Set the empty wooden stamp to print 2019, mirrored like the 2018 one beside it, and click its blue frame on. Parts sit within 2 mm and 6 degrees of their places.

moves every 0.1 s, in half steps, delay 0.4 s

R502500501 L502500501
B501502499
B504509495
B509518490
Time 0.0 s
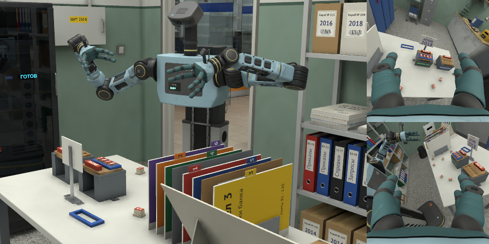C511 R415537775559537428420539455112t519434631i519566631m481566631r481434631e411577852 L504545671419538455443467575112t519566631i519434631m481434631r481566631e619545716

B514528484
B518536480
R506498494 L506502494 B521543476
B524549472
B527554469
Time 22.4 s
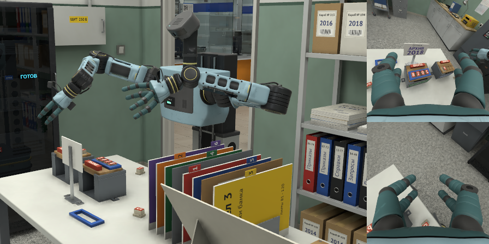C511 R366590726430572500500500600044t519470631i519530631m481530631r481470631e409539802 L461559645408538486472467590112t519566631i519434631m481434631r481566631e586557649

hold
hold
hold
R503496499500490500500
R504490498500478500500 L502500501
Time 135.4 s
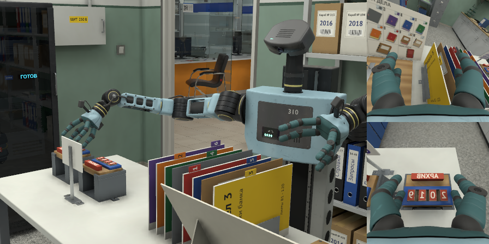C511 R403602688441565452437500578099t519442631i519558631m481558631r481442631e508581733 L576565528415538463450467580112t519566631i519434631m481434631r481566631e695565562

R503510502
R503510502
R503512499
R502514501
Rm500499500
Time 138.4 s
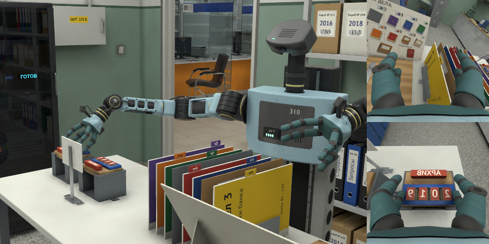C511 R403606687440563451437500578099t519442631i519558631m481560630r481443631e509581733 L577565528415537463450466580112t519566631i519434631m481434631r481566631e695565562

R497508501m500490502
R497496501
R499492502r500497499
R500490500m500491502
hold
Rm500496501r500501500
Rm500497501r500502500
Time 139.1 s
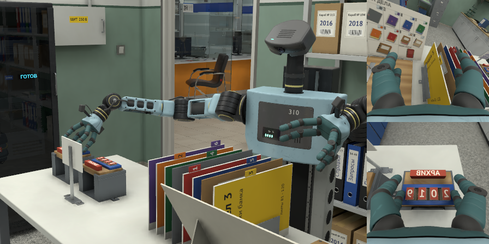C511 R403606688441565452437500578099t519442631i519558631m481557631r481441632e509582733 L576565528415538463450467580112t519566631i519434631m481434631r481566631e695565562

Rm500499500r500503500
Rm500501500
Rt500493500i500506500m500508500r500495500
R502498501499500502500t500482495i500517495m500523494r500483495
Rm500521493
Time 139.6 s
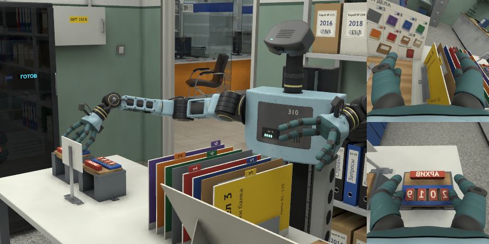C511 R403605688441565452437500578099t519442631i519558631m481553633r481440631e509581733 L576565528415538463450467580112t519566631i519434631m481434631r481566631e695565562

Rt500490495
Rm500506496
R504502500
R504508500
R504514500
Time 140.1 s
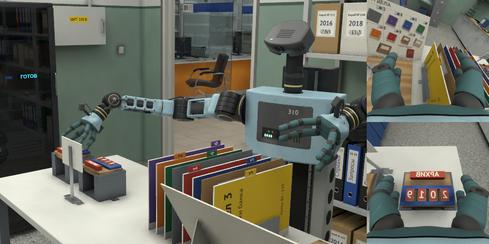C511 R403605688440564452437500578112t519426627i519572627m481572628r481428628e509581733 L576565528415538463450467580112t519566631i519434631m481434631r481566631e695565562

R502516501
R502514501
R502510501
hold
hold
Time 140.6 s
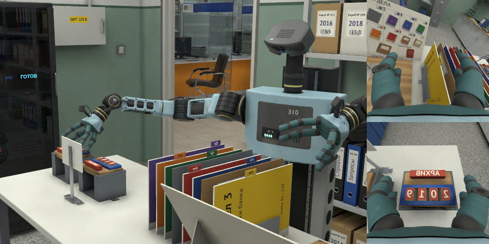C511 R403606688440564452437500578112t519425626i519574626m481575626r481425626e509582733 L576565528415538463450467580112t519566631i519434631m481434631r481566631e695565562

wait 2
Rt500504503i500495503m500496503r500507504
hold
Rt500505503m500495503
Rt500506503i500495502m500494503r500501500
Ri500496503m500494503r500501500
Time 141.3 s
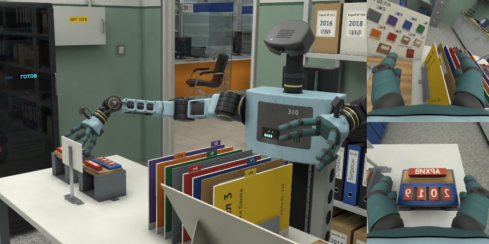C511 R403608688440564452437500578112t519425626i519574626m481575626r481425626e509582733 L576565528415538463450467580112t519566631i519434631m481434631r481566631e695565562

Ri500496502m500494502r500508503
Rt500505502i500492503m500490504r500514505
Rt500507502i500488503m500486504r500518506
R502498501
R502496501t500498499i500504499m500497502r500503502
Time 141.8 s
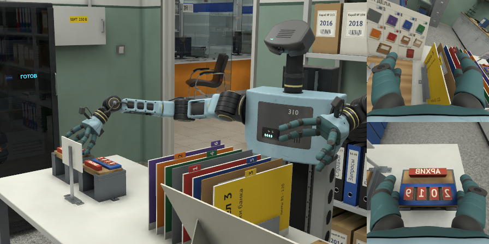C511 R403608688440564452437500578112t519432630i519568630m481570629r481429628e509582733 L576565528415538463450467580112t519566631i519434631m481434631r481566631e695565562

R502494501m500497502r500504502
R502492501m500496503
Rt500498500m500495503r500506503
Rm500494502r500507503
Rm500494502r500507503
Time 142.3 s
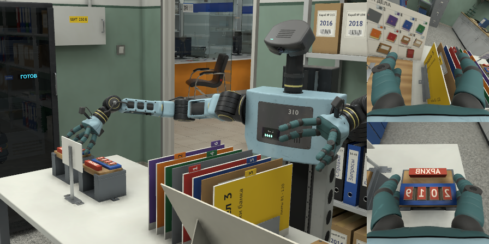C511 R403608688440564452437500578103t519439632i519558633m481569629r481431629e509582733 L576565528415538463450467580112t519566631i519434631m481434631r481566631e695565562

Rm500494502r500508503
Rm500494502
Rm500493502r500509503
Rt500488492i500512492m500507495r500495496
R502500501t500486491i500515491m500511492r500491493
Rm500513491r500489492
Rt500494496m500509494r500491494
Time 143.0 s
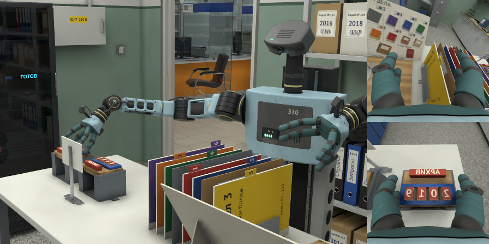C511 R403607688440564452437500578112t519434631i519566631m481568630r481431630e509582733 L576565528415538463450467580112t519566631i519434631m481434631r481566631e695565562

R502494501
R502486501i500501499
R503472502
R505458503
R516442509e501496503
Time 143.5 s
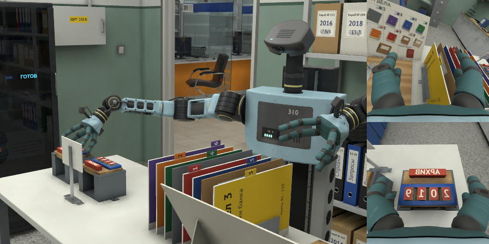C511 R403608688440564452437500578112t519420622i519580623m481580622r481421623e509582733 L576565528415538463450467580112t519566631i519434631m481434631r481566631e695565562

R529428522e512506507
R544420535
R557420545
R561426550
R559436549
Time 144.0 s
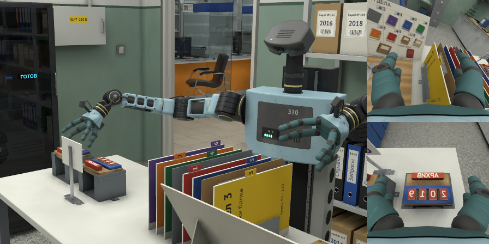C511 R404600688440564452437500578112t519420622i519580622m481581622r481420622e509581733 L576565528415538463450467580112t519566631i519434631m481434631r481566631e695565562

R550450541
R538466529501500498500
R525480517
hold
R505496503
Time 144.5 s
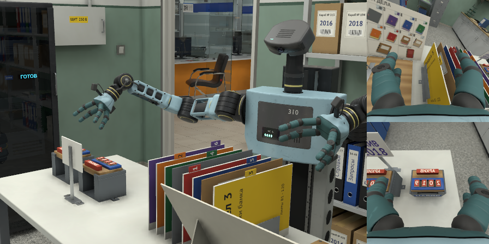C511 R415586697440564452437500578112t519420622i519580622m481581622r481420622e515582737 L576565528415538463450467580112t519566631i519434631m481434631r481566631e695565562

hold
hold
hold
hold
hold
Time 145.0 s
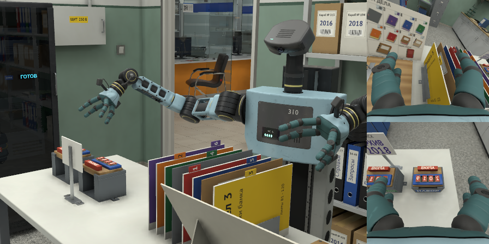C511 R418582700440564452437500578112t519420622i519580622m481581622r481420622e518583738 L576565528415538463450467580112t519566631i519434631m481434631r481566631e695565562

hold
hold
hold
hold
hold
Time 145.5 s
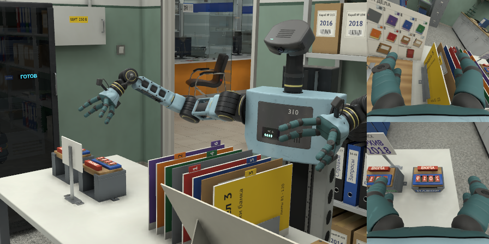C511 R418582700440565452437500578112t519420622i519580622m481581622r481420622e518583738 L576565528415538463450467580112t519566631i519434631m481434631r481566631e695565562

done
